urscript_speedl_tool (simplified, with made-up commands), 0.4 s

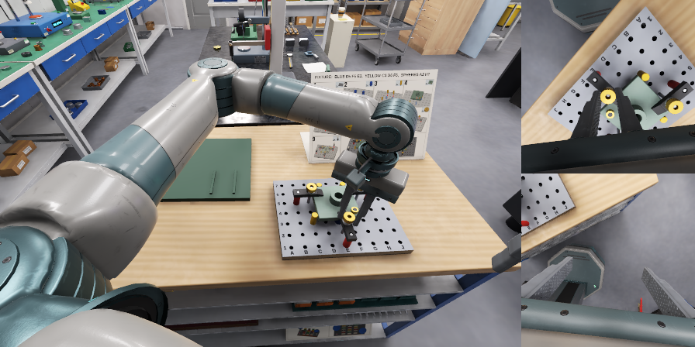R 427 356 126, 0 100 0, 86 0 -51, 128. L 214 482 334, 0 100 0, -82 0 57, 27. Base. Head 31 45. Camera 579, 0 71 71, 100 0 0

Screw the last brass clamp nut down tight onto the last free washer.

right: speedl(in_tool([0.000, 0.000, 0.000, 0.00, 0.00, 0.00]), a=5)
right: rq_move(0)
left: speedl(in_tool([-0.002, 0.000, 0.001, 0.00, 0.00, 2.01]), a=5)
left: rq_move(255)
set_base([0.000, 0.000, 0.000])
set_head([0.00, 0.00])
